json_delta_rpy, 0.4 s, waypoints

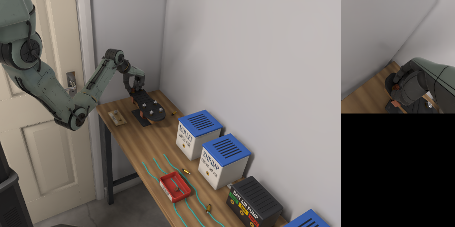R 686 105 125, 0 0 -100, 99 -14 0, 21, tips 20 36 149, 31 77 150, 8 76 149, -13 48 80. Base. Camera -297 -788 1014, 66 43 -62, 60 -79 9

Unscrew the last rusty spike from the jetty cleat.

{"arm": {"position": {"x": -0.1, "y": 0.0, "z": -3.8}, "rotation": {"roll": 0.0, "pitch": 0.1, "yaw": 0.3}, "grip": 0.08, "thumb": {"thumb_x": -0.6, "thumb_y": 7.8, "thumb_z": 0.0}, "index": {"index_x": 0.0, "index_y": -6.2, "index_z": 0.1}, "middle": {"middle_x": 0.0, "middle_y": -6.8, "middle_z": 0.1}, "ring": {"ring_x": 0.0, "ring_y": -0.1, "ring_z": 0.0}}}
